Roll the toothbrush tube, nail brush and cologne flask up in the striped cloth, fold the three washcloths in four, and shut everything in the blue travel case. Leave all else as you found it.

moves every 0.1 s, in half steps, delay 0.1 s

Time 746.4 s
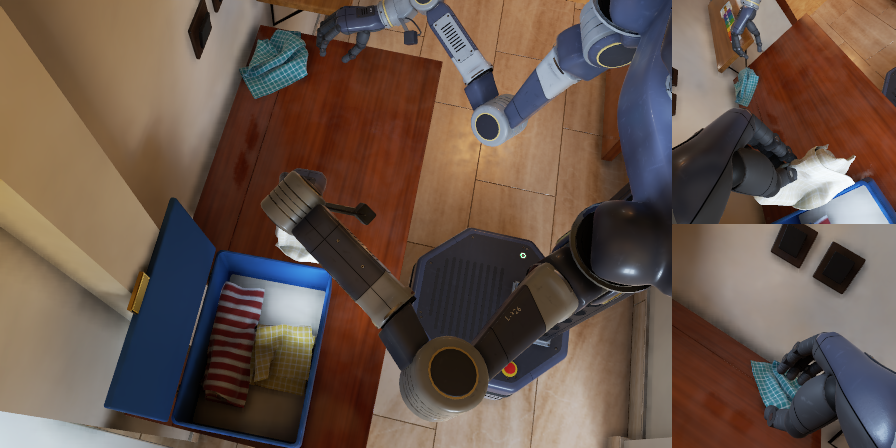C568 R498776464457588482410457504040t515519624i521574625m504575625r488575622l472577609e586766415 L486740347492598484486483403000t514463625i522449626m503448625r487453622l472451609e531686272

L485498441497502501500e512502483
L483500440e512506483
L483500442497500501500e511508485
L484498442e510506487
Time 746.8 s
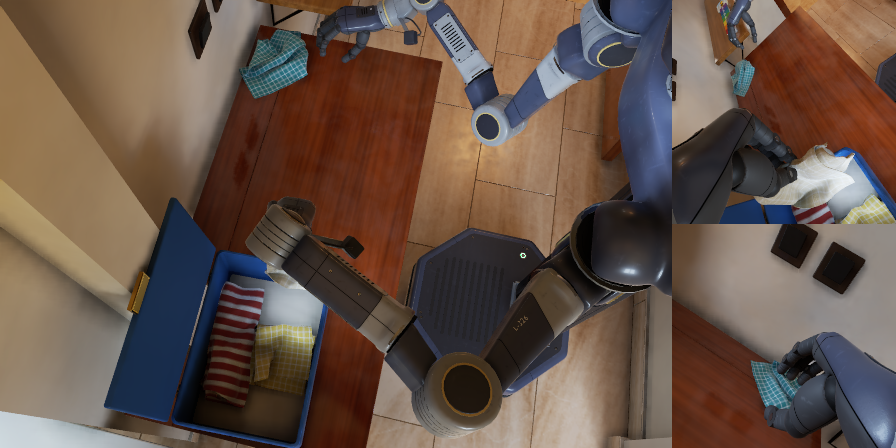C568 R498775463457588482410457504040t515519624i521574625m504575625r488575622l472577609e586766415 L482740334492598482485481403000t514463625i522449626m503448625r487453622l472451609e535686267

L485498441498500499500e509502489
R502498501 L484498442496502500500e508500493
L484498442e508502493
L484498442e505504494
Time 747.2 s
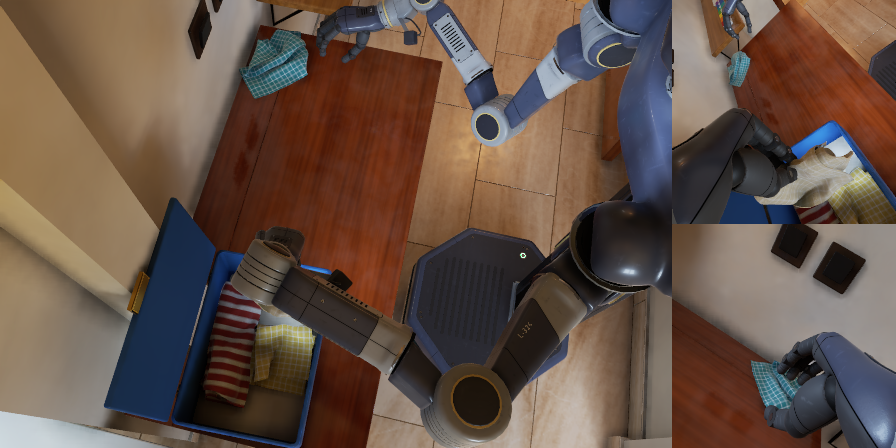C568 R498776463457588482410457504040t515519624i521574625m504575625r488575622l472577609e586766415 L478740320491598480484479403000t514463625i522449626m503448625r487453622l472451609e538687264

L485506441498500499500e508506493
L488514440e505510494
L490516440497500501500e502510495
L490516440496500500500e502510496
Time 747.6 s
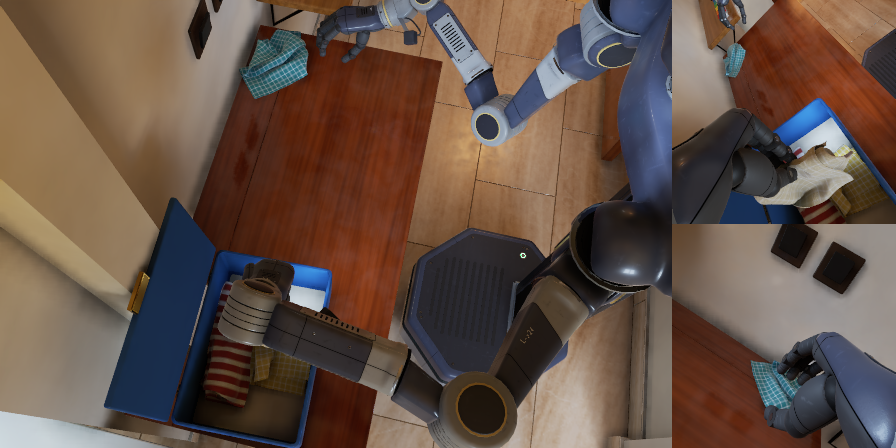C568 R498776464457588482410457504040t515519624i521574625m504575625r488575622l472577609e586766415 L474742307492598480484479404000t514463625i522449626m503448625r487453622l472451609e540688262

L490516440e501510498
L490516440498500499500e497508501
L490516440498500499500
L489516442
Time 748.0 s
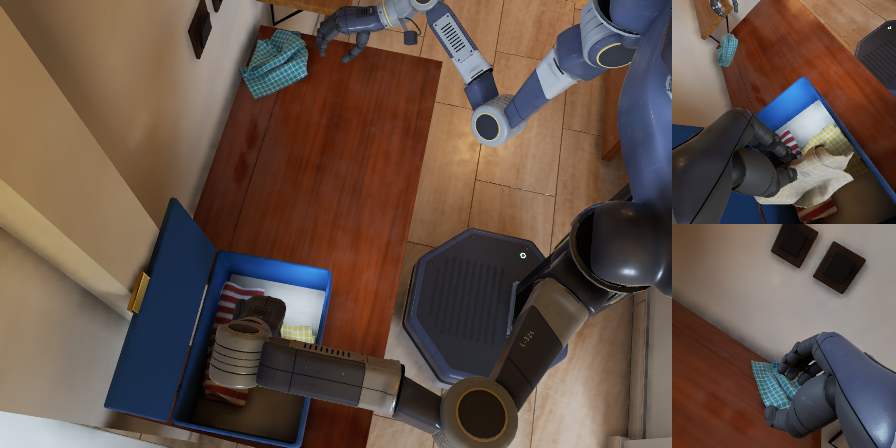C568 R498776463457588482410457504040t515519624i521574625m504575625r488575622l472577609e586766415 L471746293492597478484477404000t514463625i522449626m503448625r487453622l472451609e541690260

L489516442497500501500
L491518443496500500500
L495526458496500498500
L497534472496500498500
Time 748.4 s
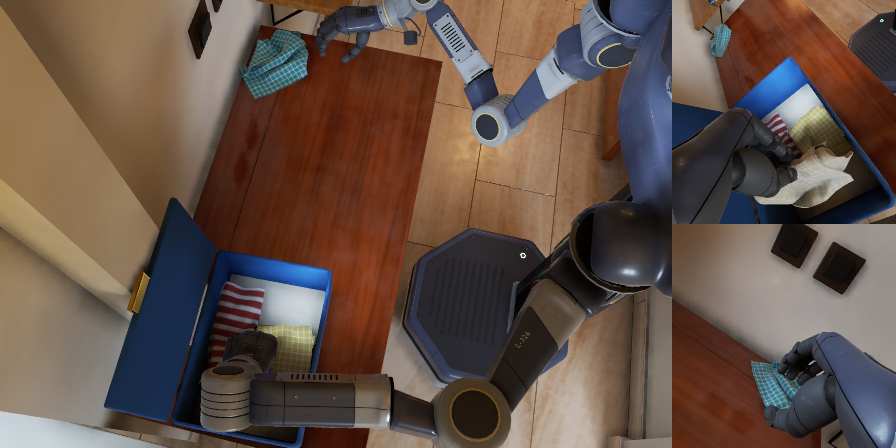C568 R498775463457588482410457504040t515519624i521574625m504575625r488575622l472577609e586766415 L468750280493597477484476404000t514463625i522449626m503448625r487453622l472451609e540693261

L499538478496500498500e489516510
L501540478496500498500e491514509
L501540478e494516508
L501540478496500498500
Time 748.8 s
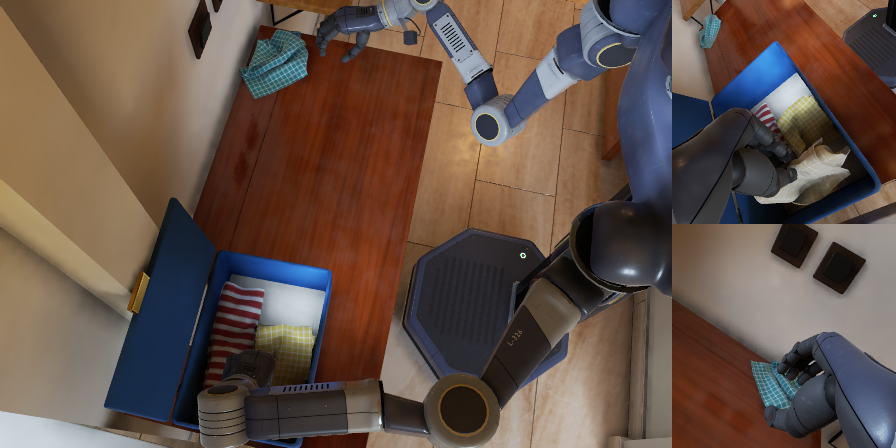C568 R498775463457588482410457504040t515519624i521574625m504575625r488575622l472577609e586766415 L468759274494597474483474405000t514463625i522449626m503448625r487453622l472451609e538697262

L498538479
L499536482496500498500
L502522490
L503506497
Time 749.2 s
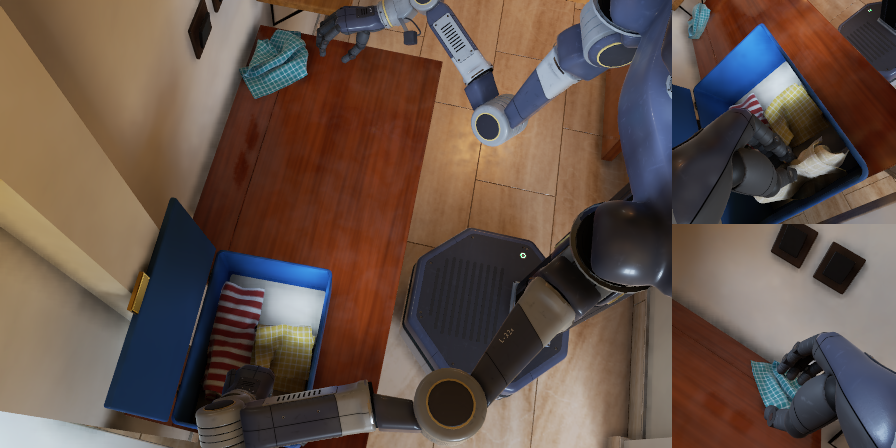C568 R498776463457588482410457504040t515519624i521574625m504575625r488575622l472577609e586766415 L467768270496596473483472405000t514463625i522449626m503448625r487453622l472451609e536701265

hold
hold
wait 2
L503496503
hold
